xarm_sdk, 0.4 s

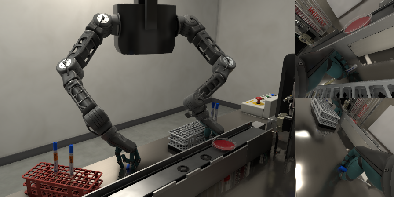R 582 -249 866, 1 2 -100, 45 89 3, 27, tips 15 26 125, 24 68 125, 6 68 126, -10 40 66. L 545 153 866, 1 1 -100, -71 -70 -1, 6, tips 13 -34 125, 24 -55 125, 6 -55 126, -10 -41 57. Base. Camera 1466 -450 1398, -91 29 -28, 30 95 1
right.set_servo_cartesian([582.1, -248.6, 865.6, 178.6, 0.1, 153.4])
right.set_gripper_position(242)
right.move_thumb(14.7, 25.9, 124.7)
right.move_index(23.9, 68.1, 125.3)
right.move_middle(6.2, 68.3, 125.7)
right.move_ring(-10.2, 40.1, 66.1)
left.set_servo_cartesian([545.5, 153.0, 865.6, -179.3, -0.3, -45.5])
left.set_gripper_position(54)
left.move_thumb(13.4, -34.0, 125.3)
left.move_index(23.9, -55.0, 125.4)
left.move_middle(6.3, -55.2, 125.5)
left.move_ring(-9.9, -41.2, 57.5)
base.move(0.0, 0.0, 0.0)

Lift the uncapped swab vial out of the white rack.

right.set_servo_cartesian([581.7, -248.7, 865.0, 178.5, 0.1, 153.4])
right.set_gripper_position(246)
right.move_thumb(15.6, 25.8, 125.1)
right.move_index(23.8, 68.0, 125.3)
right.move_ring(-10.2, 40.0, 65.3)
left.set_servo_cartesian([545.0, 154.3, 867.3, -178.9, 0.0, -45.4])
left.set_gripper_position(0)
left.move_thumb(16.3, -50.9, 120.2)
left.move_index(22.7, -49.3, 123.3)
left.move_middle(5.8, -48.4, 122.6)
left.move_ring(-9.9, -41.6, 56.2)
base.move(-0.1, 0.0, 0.0)
